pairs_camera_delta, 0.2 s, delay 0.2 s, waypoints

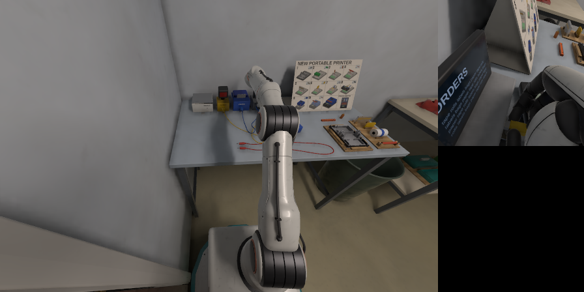R 302 -249 967, -4 40 92, 100 5 2, 0, tips 19 52 152, 25 84 156, 9 64 89, -14 61 80, -31 59 72. Base. Camera 562, 0 -68 -73

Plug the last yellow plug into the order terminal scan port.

position x=+5 y=+8 z=-14 rotation rx=-0.2 ry=+0.1 rz=-0.1 thumb thumb_x=+3 thumb_y=+8 thumb_z=-3 index index_x=+2 index_y=-11 index_z=-6 middle middle_x=+0 middle_y=+1 middle_z=+0 ring ring_x=-1 ring_y=+0 ring_z=-1 little little_x=+0 little_y=-1 little_z=+1 | base forward=+0 left=+0 turn_left=+0.0
